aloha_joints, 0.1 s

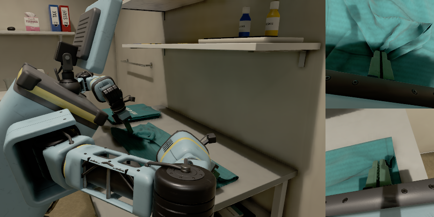R joints 135 69 -108 132 39 -63 78, 554 -294 810, 74 1 -67, 1 -100 0, 3. L joints 142 51 -99 139 76 -84 89, 441 188 829, 39 -1 -92, 0 -100 1, 2. Torso joints 251. Base. Camera 55 -799 1236, 48 83 -27, 86 -50 0
[2.474, 0.896, -1.724, 2.431, 1.324, -1.462, 1.553, 0.02, 2.363, 1.206, -1.884, 2.308, 0.679, -1.105, 1.358, 0.03, 0.251, 0.000, 0.000, 0.000]

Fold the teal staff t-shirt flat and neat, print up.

[2.479, 0.897, -1.709, 2.415, 1.399, -1.470, 1.529, 0.03, 2.360, 1.209, -1.885, 2.312, 0.675, -1.106, 1.359, 0.03, 0.251, 0.000, 0.000, 0.000]
